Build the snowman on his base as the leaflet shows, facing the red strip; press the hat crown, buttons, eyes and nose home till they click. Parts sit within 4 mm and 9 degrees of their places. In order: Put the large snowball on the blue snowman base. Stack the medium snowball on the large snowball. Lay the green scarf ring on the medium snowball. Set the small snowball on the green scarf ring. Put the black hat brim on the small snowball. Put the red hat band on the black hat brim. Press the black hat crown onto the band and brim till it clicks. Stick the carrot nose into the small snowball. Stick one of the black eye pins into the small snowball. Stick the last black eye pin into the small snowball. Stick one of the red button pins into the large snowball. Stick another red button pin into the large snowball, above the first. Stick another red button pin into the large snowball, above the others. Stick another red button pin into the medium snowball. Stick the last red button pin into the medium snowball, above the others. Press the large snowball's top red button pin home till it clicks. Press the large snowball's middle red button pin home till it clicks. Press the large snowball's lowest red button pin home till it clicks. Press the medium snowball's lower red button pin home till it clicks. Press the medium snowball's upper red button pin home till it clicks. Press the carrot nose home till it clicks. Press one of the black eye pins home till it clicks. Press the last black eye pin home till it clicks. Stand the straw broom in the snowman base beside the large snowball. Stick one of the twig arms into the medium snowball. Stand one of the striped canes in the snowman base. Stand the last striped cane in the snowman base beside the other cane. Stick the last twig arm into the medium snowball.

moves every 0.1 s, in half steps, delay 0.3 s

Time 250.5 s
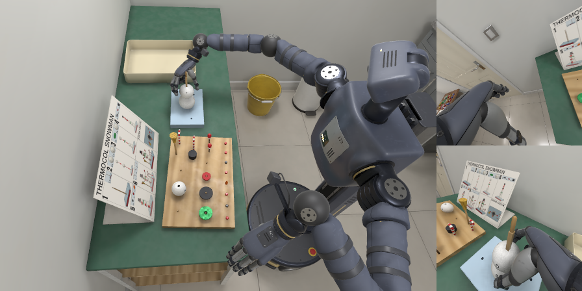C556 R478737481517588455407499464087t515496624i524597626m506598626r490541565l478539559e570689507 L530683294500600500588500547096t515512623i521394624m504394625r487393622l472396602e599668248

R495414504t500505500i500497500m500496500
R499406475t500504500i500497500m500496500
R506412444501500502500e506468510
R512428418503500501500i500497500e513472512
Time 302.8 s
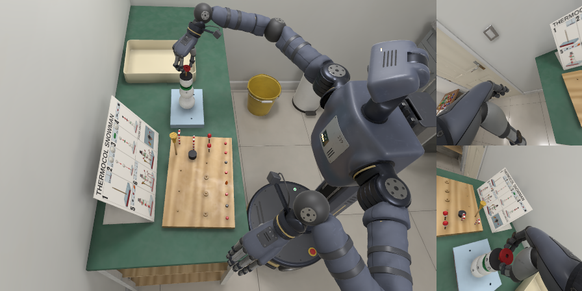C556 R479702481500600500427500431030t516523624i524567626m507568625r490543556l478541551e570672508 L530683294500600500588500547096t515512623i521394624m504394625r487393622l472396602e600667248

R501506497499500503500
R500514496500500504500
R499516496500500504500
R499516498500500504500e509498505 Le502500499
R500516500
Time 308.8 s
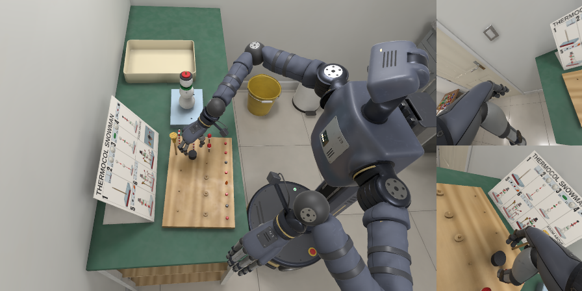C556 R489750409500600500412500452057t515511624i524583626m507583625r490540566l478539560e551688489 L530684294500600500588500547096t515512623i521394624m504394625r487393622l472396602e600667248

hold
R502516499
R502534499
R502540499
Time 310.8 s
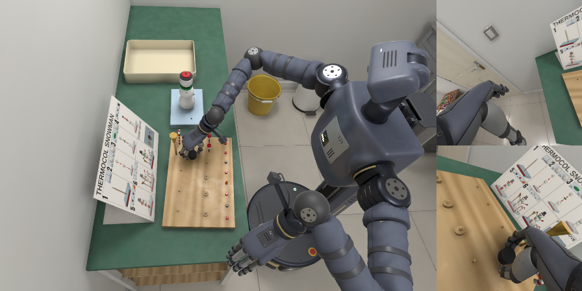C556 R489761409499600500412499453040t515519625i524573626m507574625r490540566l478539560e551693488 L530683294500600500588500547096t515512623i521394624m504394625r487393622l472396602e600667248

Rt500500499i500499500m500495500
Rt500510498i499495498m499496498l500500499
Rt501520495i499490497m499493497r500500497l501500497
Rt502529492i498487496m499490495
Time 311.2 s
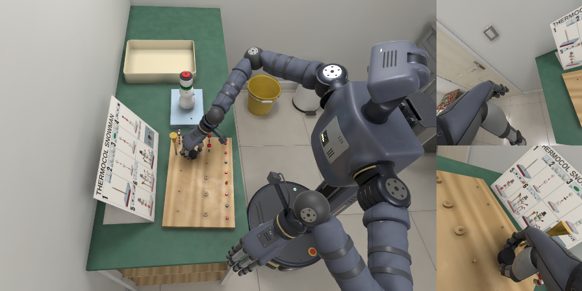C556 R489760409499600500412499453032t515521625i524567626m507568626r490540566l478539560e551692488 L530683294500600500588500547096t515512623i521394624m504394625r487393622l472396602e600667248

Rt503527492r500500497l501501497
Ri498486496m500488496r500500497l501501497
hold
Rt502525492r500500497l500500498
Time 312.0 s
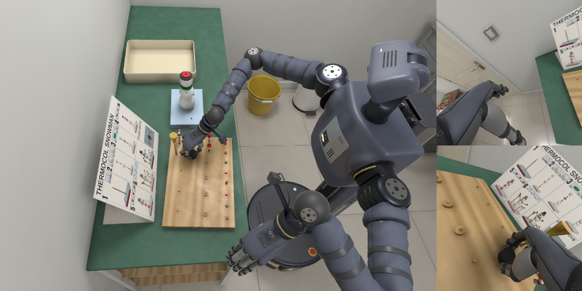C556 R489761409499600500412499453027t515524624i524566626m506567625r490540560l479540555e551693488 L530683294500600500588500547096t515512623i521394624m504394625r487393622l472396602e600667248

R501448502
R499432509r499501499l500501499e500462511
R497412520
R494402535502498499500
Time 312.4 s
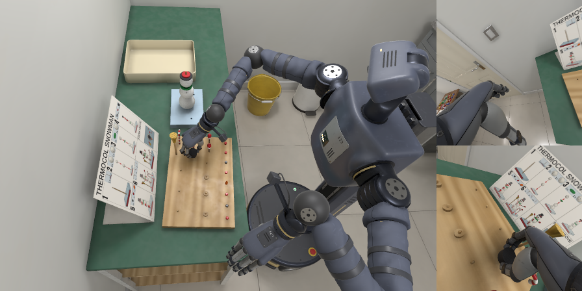C556 R489756409499600499412499453027t515524624i524566626m506567625r490540558l479541552e551691489 L530684294500600500588500547096t515512623i521394624m504394625r487393622l472396602e600667248

R494400545r500502499
R493404559499496498500
R493410568
R489418575500498500500
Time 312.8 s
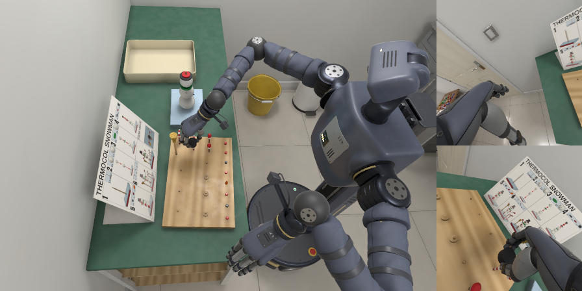C556 R488739413499600500412499452027t515524624i524566626m506567625r490541557l478542551e553682493 L530684294500600500588500547096t515512623i521394624m504394625r487393622l472396602e600667248

R489422580500498500500e536468531 Le500500500
R488426584500496500500
R488432589
R488440593500498500500
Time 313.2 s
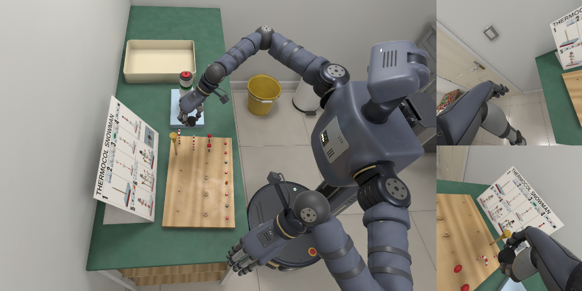C556 R486719427499600500413499450027t515524624i524566626m506567625r490543556l478542551e560675501 L530683294500600500588500547096t515512623i521394624m504394625r487393622l472396602e600667248

R487446596499498498500
R486450600501496497500
R485458603
R485472603e519488510
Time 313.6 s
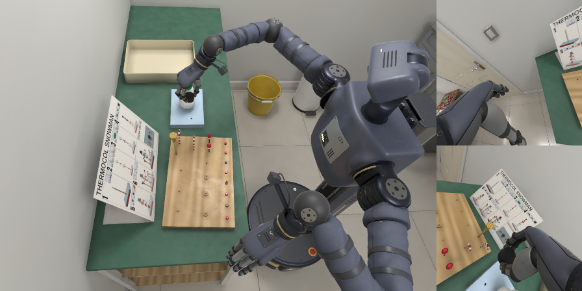C556 R484705446499600500414499449027t515524624i524566626m506567625r490543556l478542551e567670506 L530683294500600500588500547096t515512623i521394624m504394625r487393622l472396602e600667248

R485488603
R489506586501500502500
R493524552
R497528525
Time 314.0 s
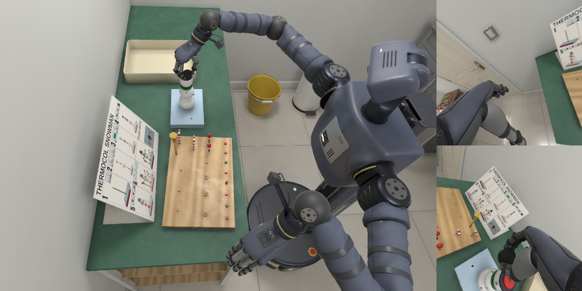C556 R481696467500600500415500447027t515524624i524566626m506567625r490543556l478542551e571669509 L530684294500600500588500547096t515512623i521394624m504394625r487393622l472396602e600667248

hold
R500502500
hold
R500500500
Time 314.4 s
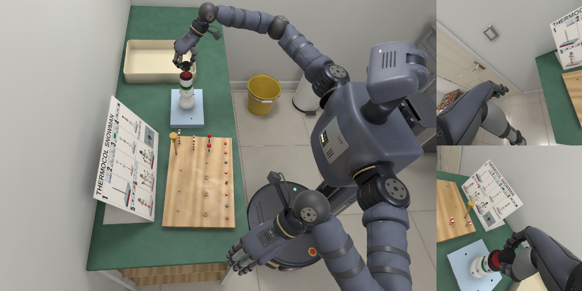C556 R479699480500600500415499447027t515524624i524566626m506567625r490543556l478542551e573670510 L530683294500600500588500547096t515512623i521394624m504394625r487393622l472396602e600667248

hold
hold
R499508496
R498514494502500499500
R499516496
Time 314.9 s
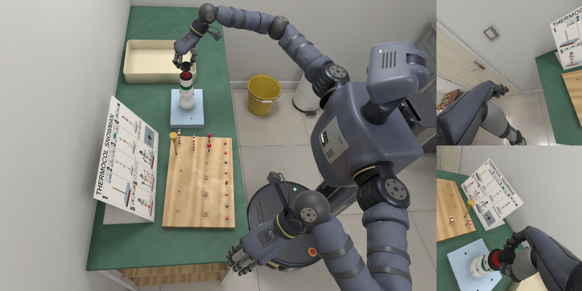C556 R479700480500600500415500447028t515524624i524566626m506567625r490543556l478542551e574670510 L530683294500600500588500547096t515512623i521394624m504394625r487393622l472396602e600667248

R500516500
R501516502
R500512500
R500506500
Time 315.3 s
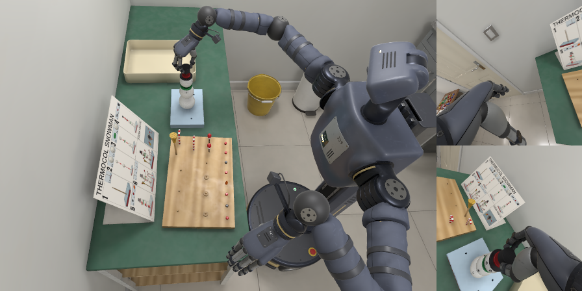C556 R478703480500600501415500447028t515524624i524566626m506567625r490543556l478542551e573671510 L530684294500600500588500547096t515512623i521394624m504394625r487393622l472396602e600667248

R500502500
hold
hold
R500506500
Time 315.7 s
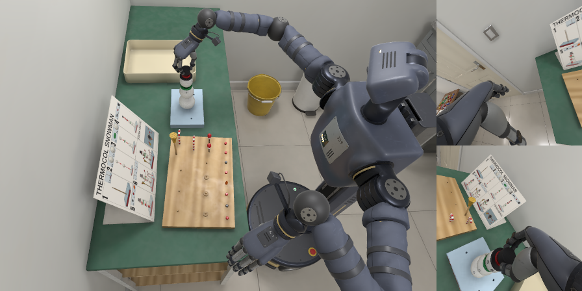C556 R479705480500600501415500447028t515524624i524566626m506567625r490543556l478542551e574671510 L530683294500600500588500547096t515512623i521394624m504394625r487393622l472396602e600667248

R500514500
R500518500
R500516500
R500516500
hold
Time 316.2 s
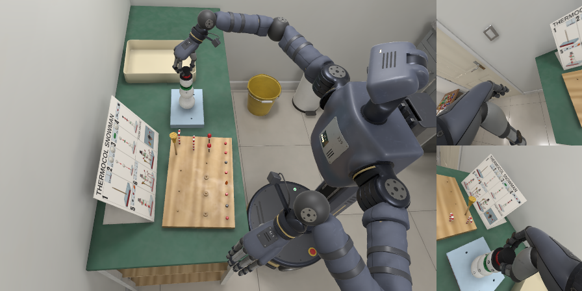C556 R478706480500600501415500447028t515524624i524566626m506567625r490543556l478542551e574672510 L530683294500600500588500547096t515512623i521394624m504394625r487393622l472396602e600667248

hold
R500510500
R500504500t502520495i498489497m500491497
Rt501507499i499496499m500497499
R500504500t500499500i500501500m500501500
Rt500498500i500502500m500502500
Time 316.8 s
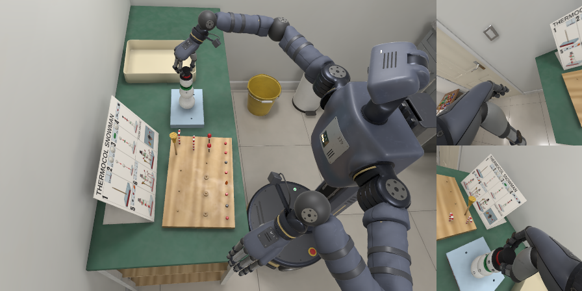C556 R479706480499600501415500447028t515524624i524566626m506567625r490543556l478542551e574672511 L531683294500600500588500547096t515512623i521394624m504394625r487393622l472396602e600667248

Rt500497500i500503500m500503500
Rt500496500i500504500m500504500
Rt500491500i500512500m500511500r500499502l500499501
Rt500494500r500498506l500498505
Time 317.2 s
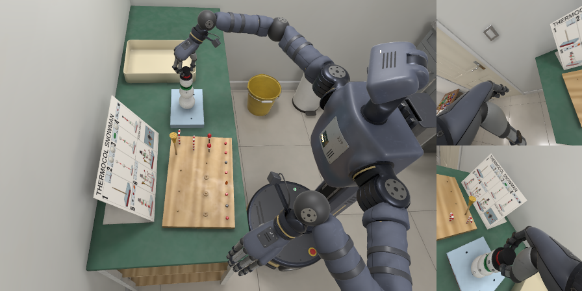C556 R479706480500600501415500447033t515521624i524568626m506569625r490543556l478542551e574672510 L530683294500600500588500547096t515512623i521394624m504394625r487393622l472396602e600667248

Rm500506500r500499504l500499504
Rr500499503l500499503
Rr500500502l500500502
hold
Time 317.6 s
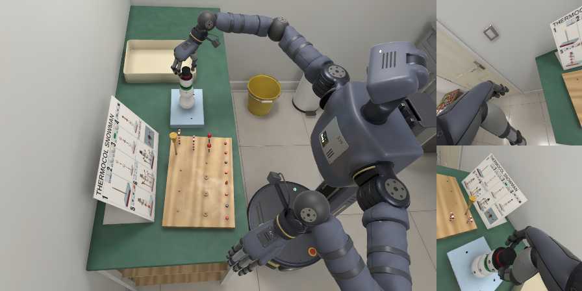C556 R479707480500600501415500447051t515514624i524579626m506579625r490541560l478540554e574672510 L530683294500600500588500547096t515512623i521394624m504394625r487393622l472396602e600667248

Ri499500500r500500502l501500502
Rr500500502
Rr500500502l501500502
R500498500r500500502
R500486500
R500470500r500499501l500499501
R500456500
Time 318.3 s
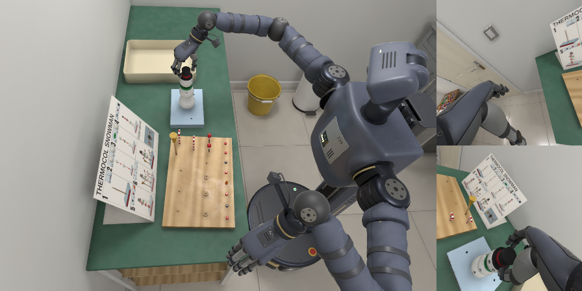C556 R479707480500600501415500447052t515513624i523580626m506580625r490541564l479540558e574672511 L530683294500600500588500547096t515512623i521394624m504394625r487393622l472396602e600667248

R501450497
R501456497
R500468500
R500484500
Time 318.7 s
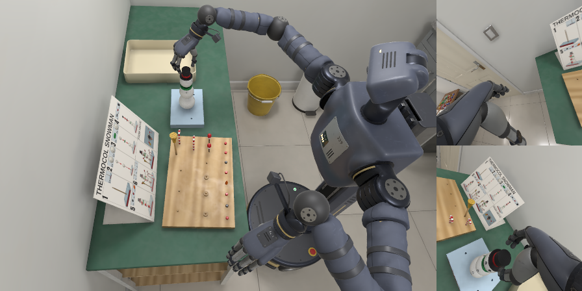C556 R478700480500600501415500447052t515513624i523580626m506580625r490540566l479539560e573671510 L530683294500600500588500547096t515512623i521394624m504394625r487393622l472396602e600667248

R500494500
hold
hold
Ri500501500m500499500
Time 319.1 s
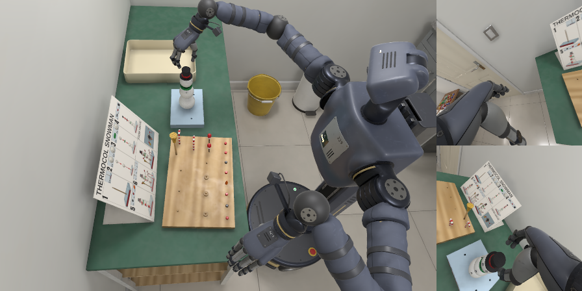C556 R479694480500600501415500447052t515513624i523580626m506580625r490540566l478539560e572669509 L530683294500600500588500547096t515512623i521394624m504394625r487393622l472396602e600667248

Rt500494501i498507501m499489495
Rt500485501i495517501m499474480
Rt500479499i494519499m499468462
Rt501481498i494517497m500478459
Ri498509497m501491471
Rt500495499i498505498
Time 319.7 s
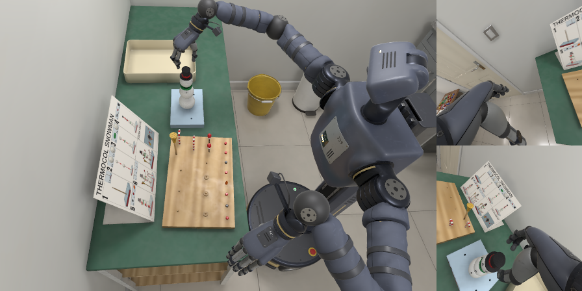C556 R479694480500600501415500447056t515507625i521589627m506566618r490540566l478539560e572669509 L530683294500600500588500547096t515512623i521394624m504394625r487393622l472396602e600667248

Rm501499495
Ri499503499
R503492492t500508502i499492501
R510480481t500511501i500488501
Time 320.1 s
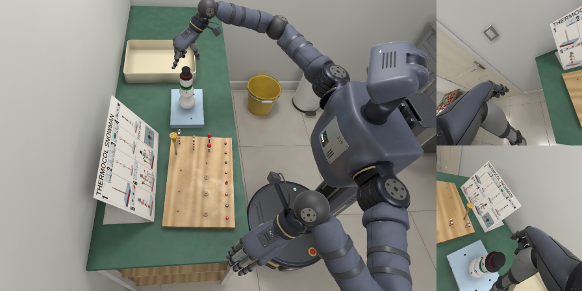C556 R479694480500600501415500447071t515488623i516603625m506544576r490540566l478539560e572669509 L530683294500600500588500547096t515512623i521394624m504394625r487393622l472396602e600667248

R520480458500498500500t500512501i500488500
R532496429501496502500t500510498i500490492e514494507
R538514412503494503500t500510493i500489485
R543526408504494505500t500512486i501489484
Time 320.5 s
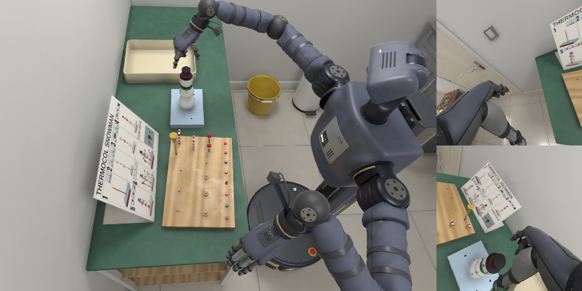C556 R479692478500600501415500447060t515495625i515595626m506543574r490540566l478539560e572668509 L530683294500600500588500547096t515512623i521394624m504394625r487393622l472396602e600667248

R543536408502494506500t500511485i501490490
R541542408503492507500t501511489i501490496
R540544411503490507500t501509496i500498500
R540546411503490507500t500504498i500498499m500500499l500501499
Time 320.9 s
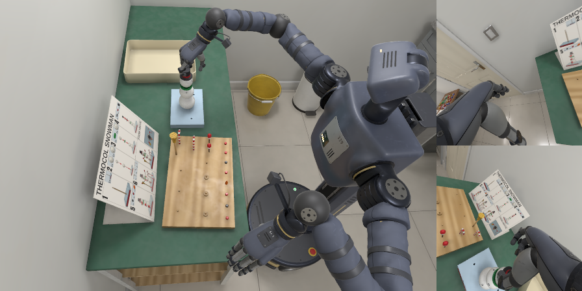C556 R487694461497600503417499444037t515510618i516579612m506543574r490540566l478539560e574668510 L530683294500600500588500547096t515512623i521394624m504394625r487393622l472396602e600667248

R540548411503490507500t500502499i500497500m499500500l500501500e483502490
R540550411503490507500t501502499
R539550413504490509500m500500501l501500500
R541554415506490509500i500499499
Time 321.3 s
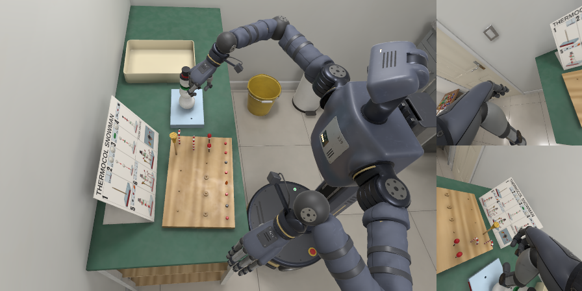C556 R495703442491600505421496439022t516521608i516573608m507543574r490540566l478539560e573671510 L530683294500600500588500547096t515512623i521394624m504394625r487393622l472396602e600667248

R539554415506490509500t500505498i501494497m500500499r500500499l500500499
R538556416504490509500t500502500i500500499m500501500r500500501l500499500
R538558416503490507500t500502500i500498500m500500499r500501500
R538558418503490507500t500499501i500503502m500500501r500500501l500500501
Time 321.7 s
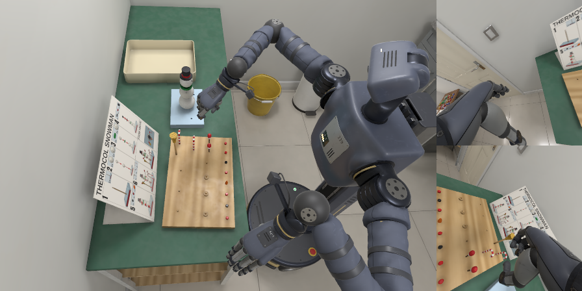C556 R503714423485599508426494433018t517523607i517569608m506543574r490540566l479539559e567673506 L530683294500600500588500547096t515512623i521394624m504394625r487393622l472396602e600667248

R537560421505492507500i500502501e447536442
R537564421505492507500e447536437
R535566421503492507500
R534568424503492507500
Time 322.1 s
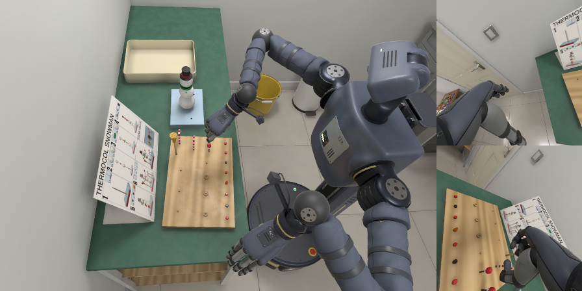C556 R511727405478597509432492428015t517526606i517567607m506543574r490540566l479539559e557679497 L530683294500600500588500547096t515512623i521394624m504394625r487393622l472396602e600667248

R532570429502494506500
R529574437501496504500
R522568452
R515554473e496534469
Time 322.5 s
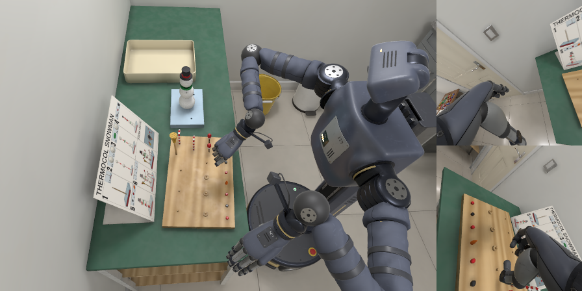C556 R519741389473596511436491423017t517525606i517569608m506543574r490540566l478539560e546689483 L530684294500600500588500547096t515512623i521394624m504394625r487393622l472396602e600667248

R506534489
R501514497
hold
hold
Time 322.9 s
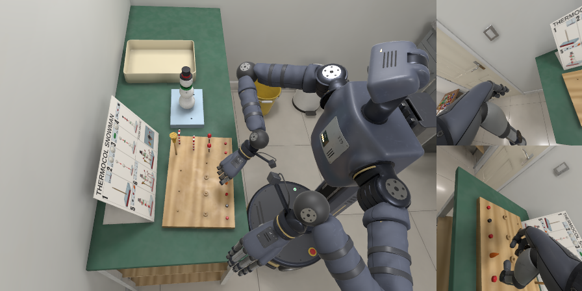C556 R523755378472595511438491422017t517525606i517569608m506543574r490540566l478539560e543699472 L530683294500600500588500547096t515512623i521394624m504394625r487393622l472396602e600667248

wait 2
R502518499
R501534497
R501540497
R502534499
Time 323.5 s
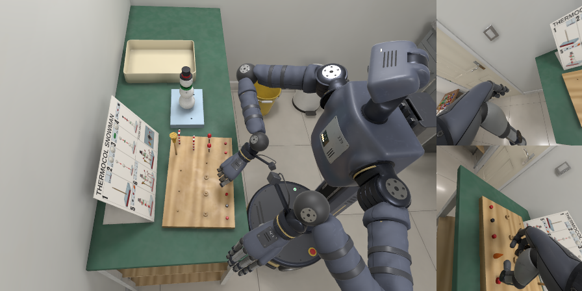C556 R523756378471595511438490422017t517525606i517569608m506543574r490540566l478539560e543700471 L530684294500600500588500547096t515512623i521394624m504394625r487393622l472396602e600667248

R503528501
R501520502
R500510500
hold
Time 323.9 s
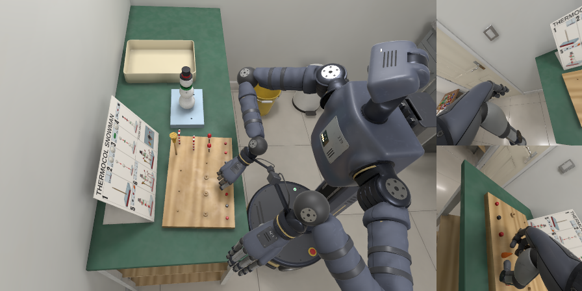C556 R524764377471595511438490422017t517525606i517569608m506543574r490540566l478539560e545705471 L530684294500600500588500547096t515512623i521394624m504394625r487393622l472396602e600667248

Rt501504500i500496500
Rt501505500i500495500
Ri500495500
Ri501495500
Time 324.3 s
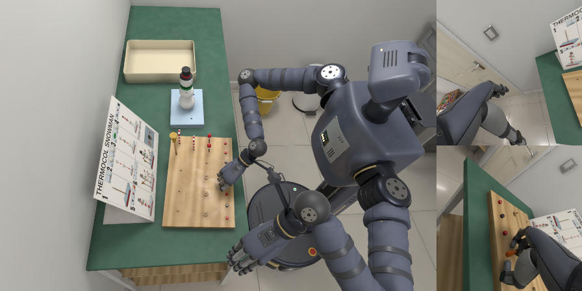C556 R524766377471595511438490422016t517525606i517569608m506543574r490540566l478539560e546706470 L530683294500600500588500547096t515512623i521394624m504394625r487393622l472396602e600667248

Ri501495500
Rt500501501i500495500
Rt500502501i500495500
Rt500503501i500495500
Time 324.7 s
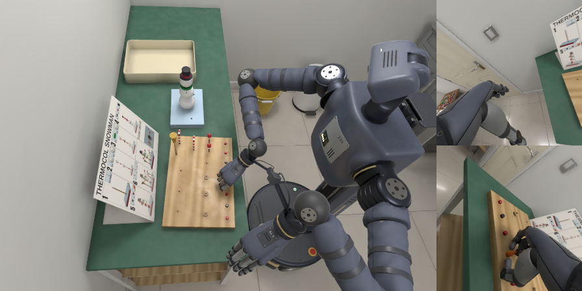C556 R524766377471595511438490422009t517530606i518564608m506543574r490540566l478539560e546706470 L530683294500600500588500547096t515512623i521394624m504394625r487393622l472396602e600667248

Rt501504500i501495500
Rt501504500i500500499
Rt501502500
Rt501501499i501497498m500500499r500500499l501500499
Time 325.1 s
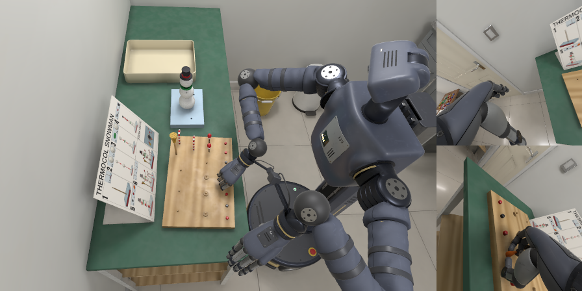C556 R524766377471595511438490422004t517532606i518558608m506543574r490540566l478539560e546706470 L530683294500600500588500547096t515512623i521394624m504394625r487393622l472396602e600667248

Rt501502499i501494498m500500497r500500497l501500497
hold
Rt500502499m500500497r500500497l501500497
Rm500500497r500500497l500500497
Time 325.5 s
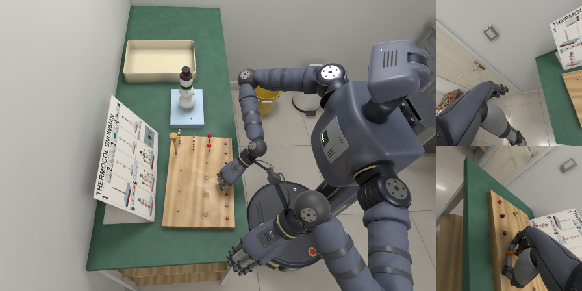C556 R524766377471595511438490422002t517534606i519558608m506543574r490540566l479539560e546706471 L530683294500600500588500547096t515512623i521394624m504394625r487393622l472396602e600667248

Rm500500497r500500497
Rm500500497r500500497l500500498
R501490502
R501480502m500500497r500501498l500501498
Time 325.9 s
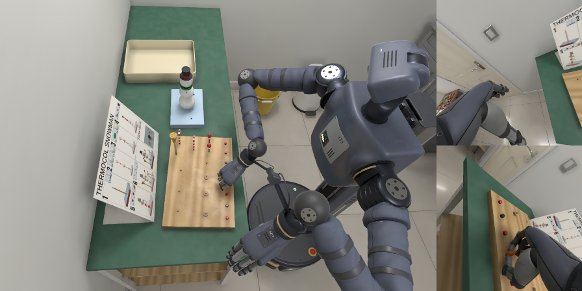C556 R524766377471595511438490422001t517534606i519557608m506544570r490540562l479539555e546706470 L530683294500600500588500547096t515512623i521394624m504394625r487393622l472396602e600667248

R500474500
R497474499e492482501
R481472501499500503500m500501498r499501499l500501499e491474504
R464468506497502503500t500501499i500497499m500501499r499502499l500501500
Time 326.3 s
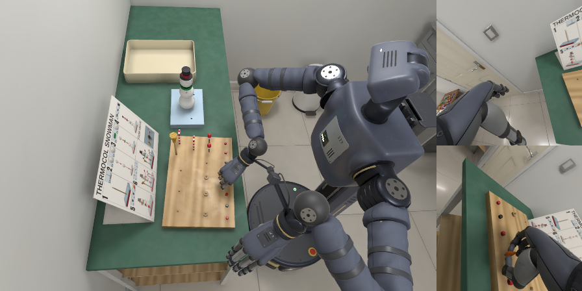C556 R524764377471595511438490422001t517534606i519557608m506544567r490540559l479540553e545705471 L530684294500600500588500547096t515512623i521394624m504394625r487393622l472396602e600667248

R449460518490510506500m500500501r500501501l500500501
R444452531480518510500
R450454542475524514500m500500502l501499502
R458460547474526515500t500500499m500500502r500500501
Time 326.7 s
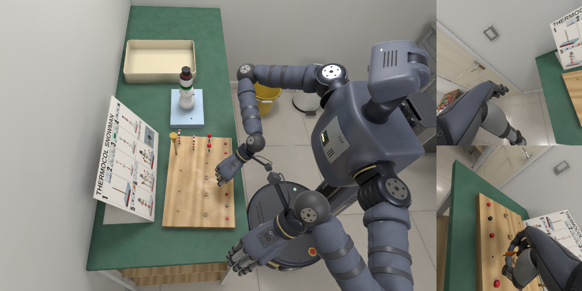C556 R519757378470595510437488423002t517534606i518557608m506545565r490542558l478541552e544701472 L530683294500600500588500547096t515512623i521394624m504394625r487393622l472396602e600667248

R468466549474526515500
R472470550474524515500
R476474548474524515500e536508542
R479476549474526515500t500502499
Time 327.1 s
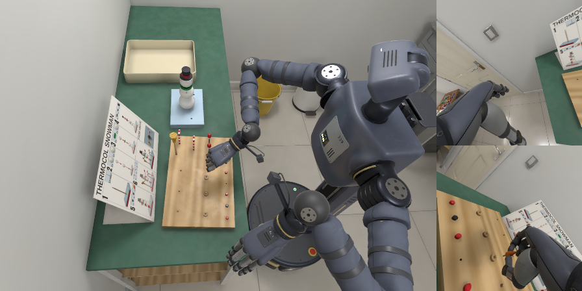C556 R508748387462592499427469439002t517534606i518557608m506544567r490542560l479540554e549700481 L530683294500600500588500547096t515512623i521394624m504394625r487393622l472396602e600667248

R483476548474526515500t500501500
R485478549474526515500
R485480549474526517500
R486482546474526517500
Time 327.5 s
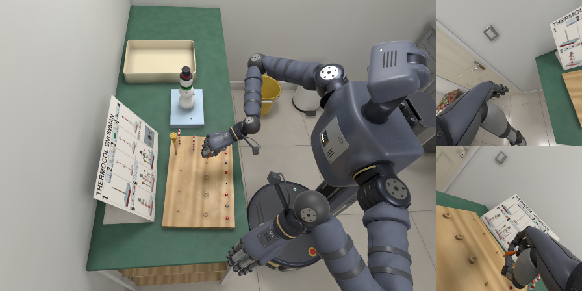C556 R503742397451586489422451461002t517534606i518557608m506544568r490542560l479540555e557702491 L530684294500600500588500547096t515512623i521394624m504394625r487393622l472396602e600667248

R486484546474526515500e526510517
R489486548474526515500e523506515
R491486547475526514500
R491486547474526515500
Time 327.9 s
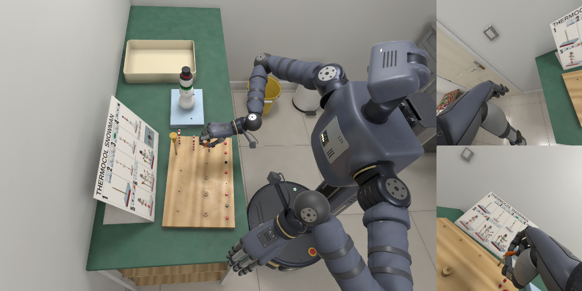C556 R499737407439577484423437487002t517534606i518557608m506544568r490542560l479540555e565706496 L530683294500600500588500547096t515512623i521394624m504394625r487393622l472396602e600667248

R491486549474526515500
R491488549474526515500
R493488546474526515500
R493488546474526515500
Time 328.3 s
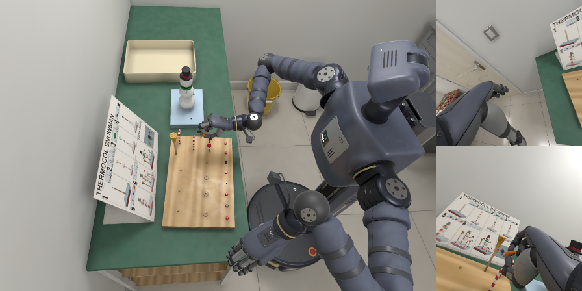C556 R497734417428567482431429515002t517534606i518557608m506544568r490542560l479540555e570708499 L530683294500600500588500547096t515512623i521394624m504394625r487393622l472396602e600667248

R493488546475526514500
R493488548475526514500e506508498
R494488550474526515500e504506499
R494488550474526517500
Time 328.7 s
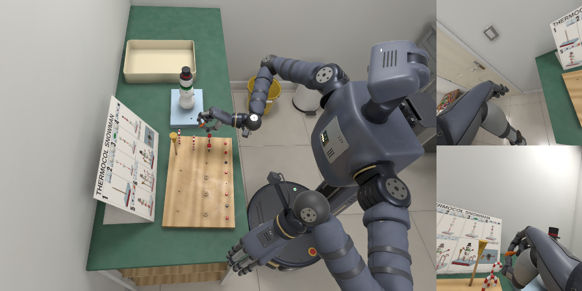C556 R495730427418555484444428541002t517534606i518557608m506544568r490542560l479540555e574711500 L530683294500600500588500547096t515512623i521394624m504394625r487393622l472396602e600667248

R495490552474526515500
R496490553474526515500
R494488556474526515500
R494488556475526514500
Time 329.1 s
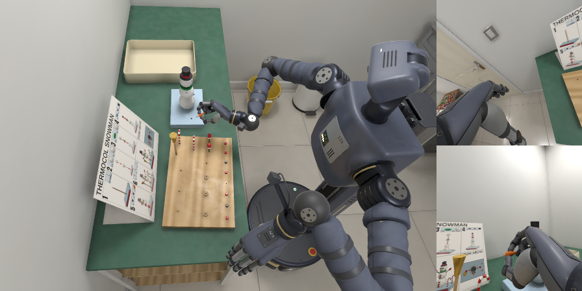C556 R493728438410543491461433563002t517534606i518557608m506544568r490542560l479540555e576712500 L530684294500600500588500547096t515512623i521394624m504394625r487393622l472396602e600667248

R494488561475526514500e503500501
R495490564474526515500e510504503
R495490573474526515500e522516502
R498492581475524512500e536522503
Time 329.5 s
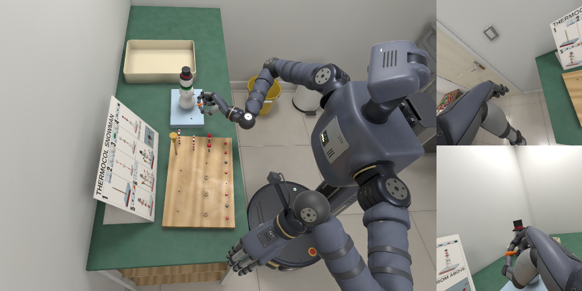C556 R492725451406533501481444581002t517534606i518557608m506544568r490542560l479540555e578714500 L530683294500600500588500547096t515512623i521394624m504394625r487393622l472396602e600667248

R498492591484518509500e549508519
R500496597493510505500
R503506578
R506512552
